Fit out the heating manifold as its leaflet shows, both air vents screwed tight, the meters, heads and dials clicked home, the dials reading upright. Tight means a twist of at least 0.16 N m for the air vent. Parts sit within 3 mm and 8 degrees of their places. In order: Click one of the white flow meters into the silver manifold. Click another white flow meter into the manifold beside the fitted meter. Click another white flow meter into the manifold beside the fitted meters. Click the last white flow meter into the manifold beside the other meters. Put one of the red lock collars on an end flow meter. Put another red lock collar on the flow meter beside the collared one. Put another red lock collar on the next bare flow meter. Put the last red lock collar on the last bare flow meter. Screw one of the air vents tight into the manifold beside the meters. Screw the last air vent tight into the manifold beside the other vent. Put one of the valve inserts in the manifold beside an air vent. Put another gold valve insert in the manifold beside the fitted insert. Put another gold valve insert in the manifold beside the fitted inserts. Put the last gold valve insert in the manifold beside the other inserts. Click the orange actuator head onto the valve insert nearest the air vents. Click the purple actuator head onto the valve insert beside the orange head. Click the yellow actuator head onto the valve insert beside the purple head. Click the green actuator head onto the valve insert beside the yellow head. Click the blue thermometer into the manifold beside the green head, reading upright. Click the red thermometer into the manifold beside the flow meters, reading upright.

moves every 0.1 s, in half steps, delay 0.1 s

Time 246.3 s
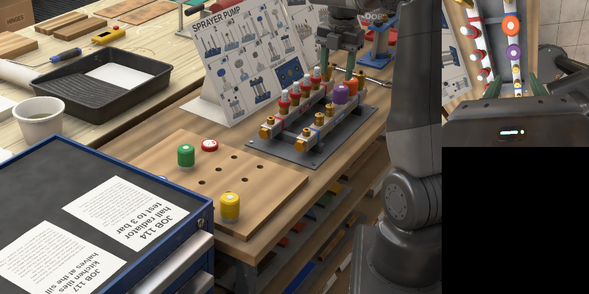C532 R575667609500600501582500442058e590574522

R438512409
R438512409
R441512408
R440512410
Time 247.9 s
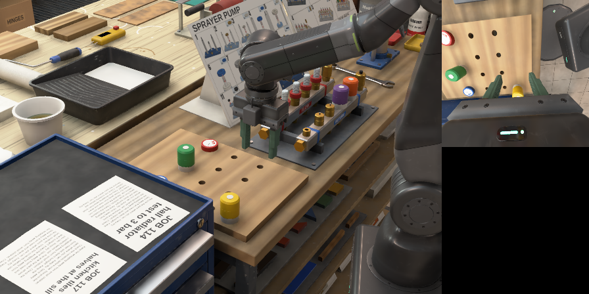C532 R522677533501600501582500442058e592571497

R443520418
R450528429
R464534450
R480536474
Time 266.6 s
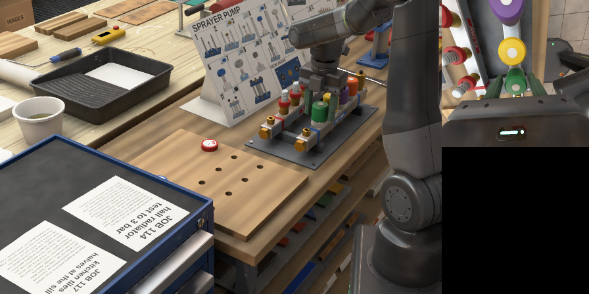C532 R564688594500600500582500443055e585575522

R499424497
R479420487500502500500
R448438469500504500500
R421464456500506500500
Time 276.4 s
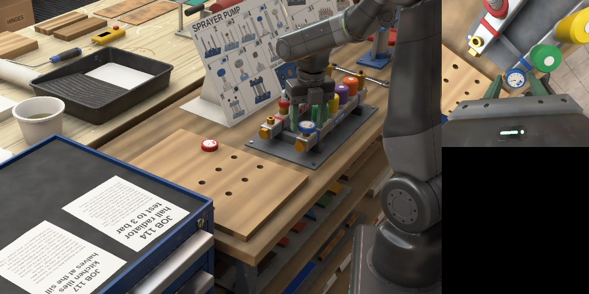C532 R555689580500600500597500526057e585573514

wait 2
R501484498
R501466498
R501440498
R494424500500502500503
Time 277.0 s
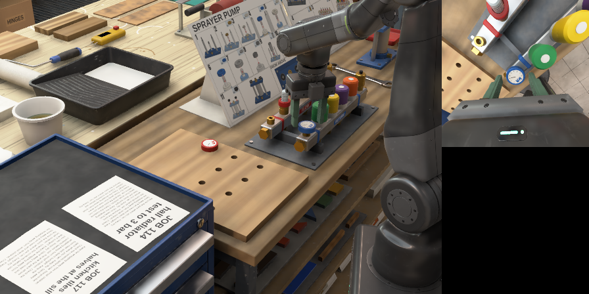C532 R555684580500600500597500526057e587573512

R463432500500512500500
R428454500500522500500
R405484504500532500500
R399506503500538500500
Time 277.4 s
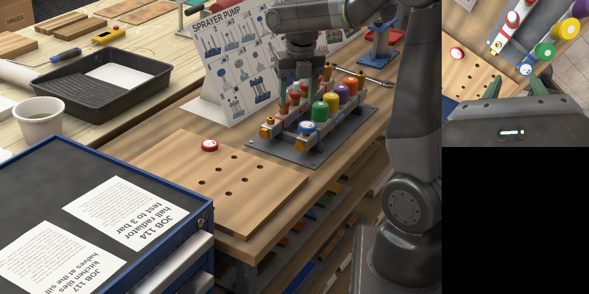C532 R547672580500600500598500517060e588572509

R397516502500542500500
R397518502499546502500
R397520502499548502500
R399520503500548500500
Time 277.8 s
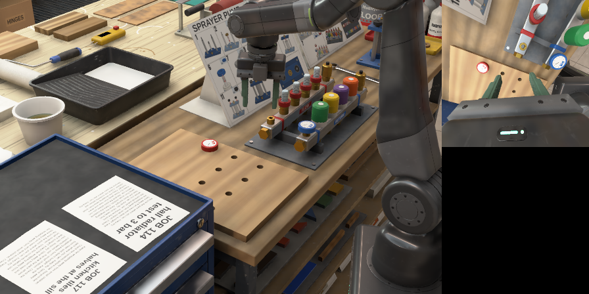C532 R525675581500600500599500486060e576575516

R399522503502544501500
R403524503501540503500
R417530502499536502500
R436536502499530502500
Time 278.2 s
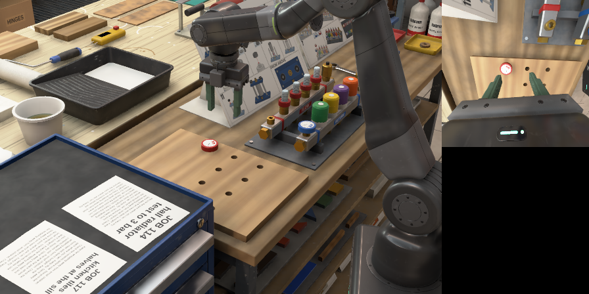C532 R501680583500600500588500452060e561582522

R465536501501518503500
R489530500
R501520498
R501510498
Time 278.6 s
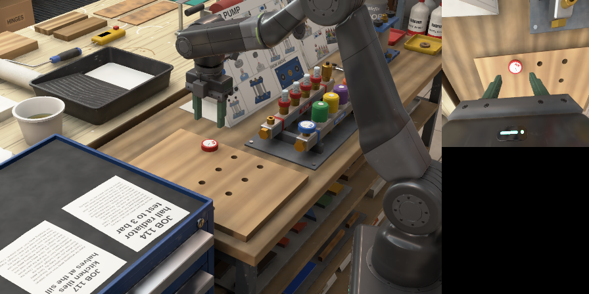C532 R494687583500600500581500442060e553586525

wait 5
R503500499
hold
R503498499
hold
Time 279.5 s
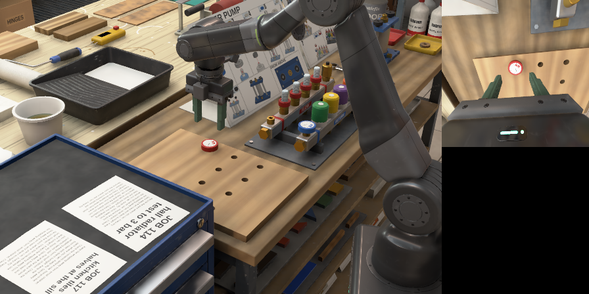C532 R494689583500600500582500442060e553587526

hold
R502500496
R502512496
R501524498
R501542498
R502554496
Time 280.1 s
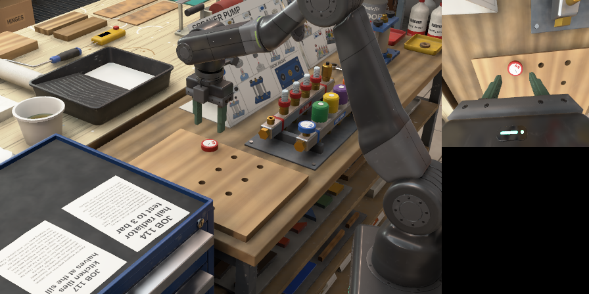C532 R494691583500600500582500442060e552587526

R502554496
R502546496
R501530498500500500500
R501516498500500500475
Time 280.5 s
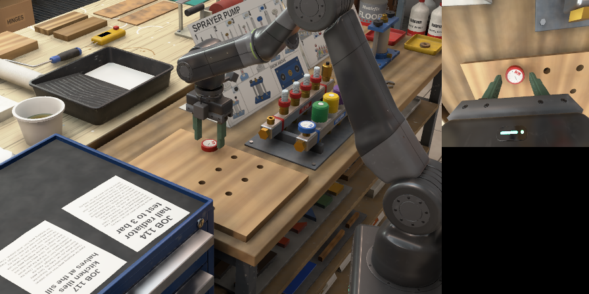C532 R494703583500600500582500442060e548591529

hold
hold
hold
hold
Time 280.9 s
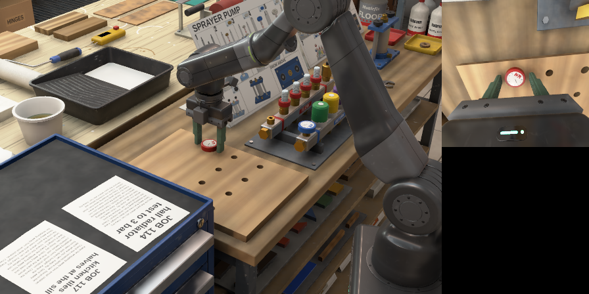C532 R494705583500600500582500442049e547591530

hold
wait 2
R501486498500500500490
R503470499
R513452501500506500500
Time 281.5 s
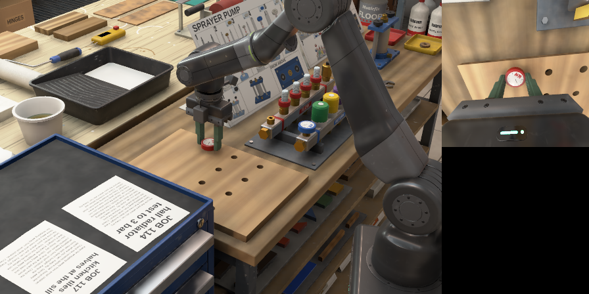C532 R494703583500600500582500442042e547591529

R527442507500516500500
R550438515500532500500
R574442520500546500500
R588448524500554500500
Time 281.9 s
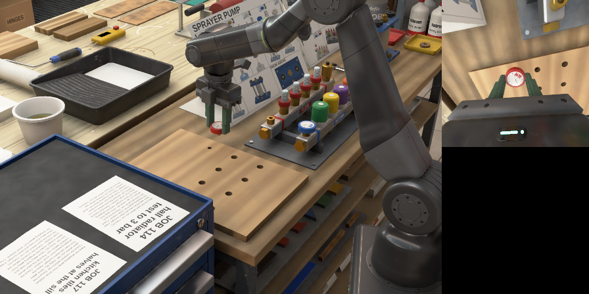C532 R502691585500600500571500429041e554586527

R591452527501560498500
R591456527501562498500
R591462527501558498500
R584476522500550500500
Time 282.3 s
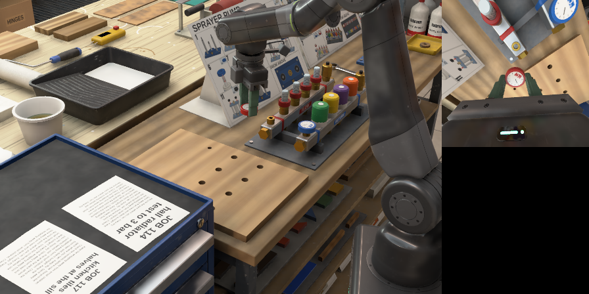C532 R521682591500600500533500406041e567580525

R570490519500542500500
R543508511501526498500
R516522504
R503522499
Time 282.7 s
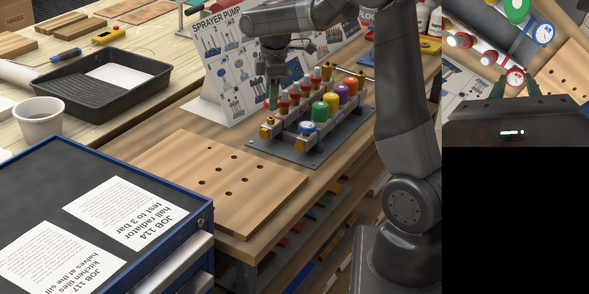C532 R533681595500600500508500400041e574578524

R501512498
hold
hold
hold
R499504497
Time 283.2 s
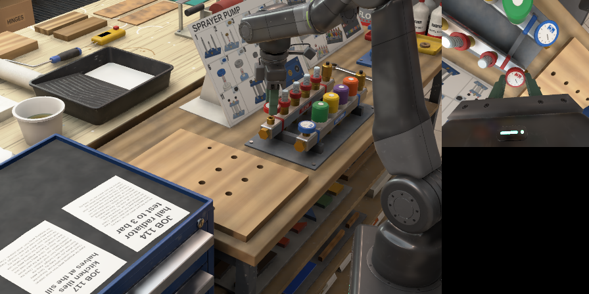C532 R533684595500600500509500400041e573578525

R499510497
R499514497
R501516498
R501518498
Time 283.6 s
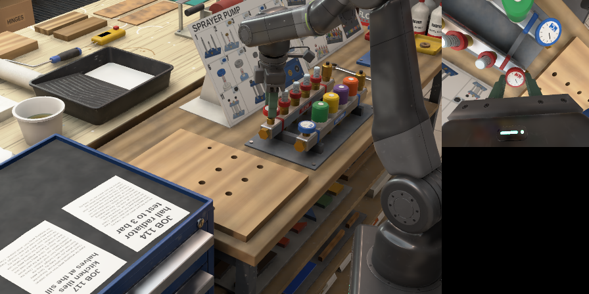C532 R533686595500600500509500400041e573579526

R501520498
R501524498
R501524498
R501522498
